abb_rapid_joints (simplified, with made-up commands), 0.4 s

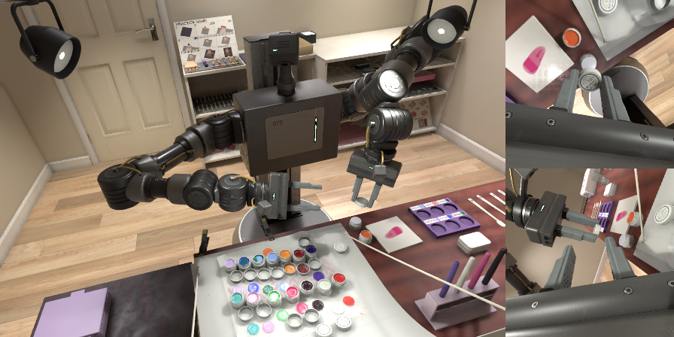R joints 92 58 -88 127 -10 5 -29, 494 -89 120, 28 95 -14, 47 -26 -85, 41. L joints 138 6 -124 93 -46 47 138, 514 33 93, 0 -17 -99, -73 -67 12, 30. Torso joints 401. Base. Camera 1029 -355 623, -81 17 -57, 26 96 -8
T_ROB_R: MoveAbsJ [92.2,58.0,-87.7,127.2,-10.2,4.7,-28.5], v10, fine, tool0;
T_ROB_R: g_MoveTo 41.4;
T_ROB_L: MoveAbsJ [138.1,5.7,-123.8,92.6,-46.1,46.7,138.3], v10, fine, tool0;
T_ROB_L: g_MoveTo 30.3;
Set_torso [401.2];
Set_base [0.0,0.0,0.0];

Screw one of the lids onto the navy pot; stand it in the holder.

T_ROB_R: MoveAbsJ [88.1,62.0,-90.0,136.6,-3.3,-8.7,-69.7], v100, fine, tool0;
T_ROB_L: MoveAbsJ [138.5,-3.1,-126.7,89.7,-50.1,48.7,137.6], v100, fine, tool0;
T_ROB_L: g_MoveTo 1.0;
Set_torso [399.2];
